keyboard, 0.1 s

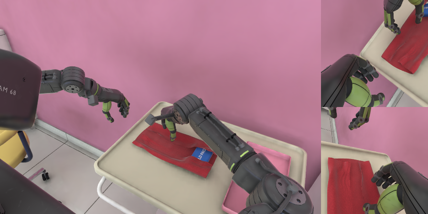R 37 543 604, 3 99 10, -32 -9 94, 47, tips 15 16 125, 21 78 125, 4 78 126, -13 78 122, -28 80 109. L -152 524 663, 7 100 6, -83 9 -55, 34, tips 15 -22 125, 21 -71 125, 4 -71 125, -12 -72 122, -28 -74 109. Base. Camera 1381, 1 58 81, 100 -1 0

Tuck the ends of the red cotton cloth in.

R> a13 w7 k1 q4 L> a11 r1 s1 k1 e3 j1 x1
